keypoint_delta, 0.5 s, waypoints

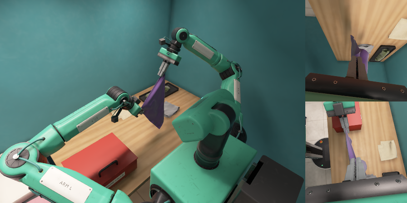R 58 446 822, -41 86 -30, -71 -9 70, 3. L -41 594 690, 42 78 47, -64 -12 76, 2. Base. Camera 841, 2 61 79, 100 -3 0

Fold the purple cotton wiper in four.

R503502502500500498496500507 L500491500488505501494506495 B500500500
